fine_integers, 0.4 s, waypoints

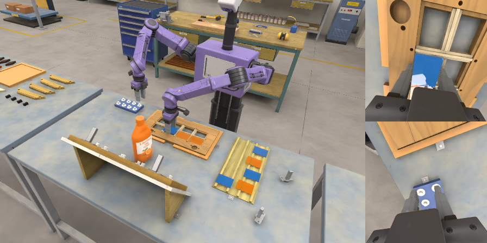R 438 -349 107, 0 0 -100, 100 -1 0, 35. L 492 -72 37, 0 0 -100, -99 -14 0, 52. Base. Camera 1292 537 865, -66 -44 -61, -58 82 4
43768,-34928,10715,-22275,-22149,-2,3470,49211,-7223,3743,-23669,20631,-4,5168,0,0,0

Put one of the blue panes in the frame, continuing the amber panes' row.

43776,-34899,10720,-22274,-22154,51,3470,49308,-7049,3131,-23860,20487,7,6668,4,-1,-5
